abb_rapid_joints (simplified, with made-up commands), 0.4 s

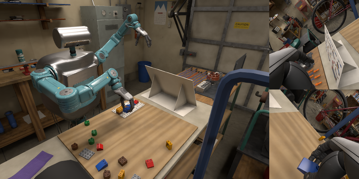R joints 94 19 -84 110 51 -98 91, 497 -33 131, 0 -1 -100, 100 -10 0, 25, tips 15 27 124, 24 67 125, 6 68 125. L joints 40 108 12 99 109 -94 12, 347 478 408, 0 0 -100, -100 0 0, 96, tips 15 12 123, 21 -106 124, 4 -106 125. Torso joints 294. Base. Camera 909 -708 657, -42 79 -45, 88 47 1
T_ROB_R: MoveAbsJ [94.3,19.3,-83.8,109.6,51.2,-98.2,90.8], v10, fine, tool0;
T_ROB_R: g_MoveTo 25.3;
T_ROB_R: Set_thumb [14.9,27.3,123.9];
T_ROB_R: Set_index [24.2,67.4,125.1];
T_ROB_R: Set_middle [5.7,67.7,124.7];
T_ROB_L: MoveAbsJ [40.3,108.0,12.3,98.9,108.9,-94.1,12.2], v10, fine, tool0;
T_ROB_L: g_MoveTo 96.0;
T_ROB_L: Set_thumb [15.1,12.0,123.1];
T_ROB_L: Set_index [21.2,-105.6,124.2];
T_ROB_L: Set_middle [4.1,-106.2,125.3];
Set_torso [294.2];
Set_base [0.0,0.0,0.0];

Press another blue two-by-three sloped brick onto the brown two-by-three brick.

T_ROB_R: MoveAbsJ [95.5,3.6,-87.7,105.7,52.3,-102.3,102.4], v300, fine, tool0;
T_ROB_R: g_MoveTo 10.6;
T_ROB_R: Set_thumb [19.1,61.5,109.8];
T_ROB_R: Set_index [21.5,48.1,118.5];
T_ROB_R: Set_middle [5.3,51.6,117.8];
T_ROB_L: MoveAbsJ [40.4,108.0,12.4,98.8,109.0,-94.3,12.2], v10, fine, tool0;
Set_torso [293.3];
Set_base [0.1,0.2,0.0];
